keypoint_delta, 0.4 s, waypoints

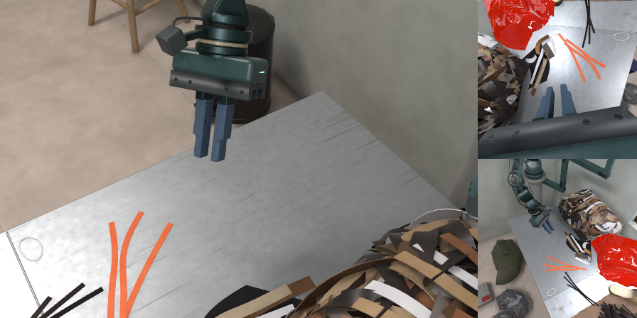R -36 515 497, -12 83 -54, -88 16 45, 14. Camera 686, 0 73 68, 100 0 0

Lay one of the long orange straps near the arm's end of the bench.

R391584460541498504533490473
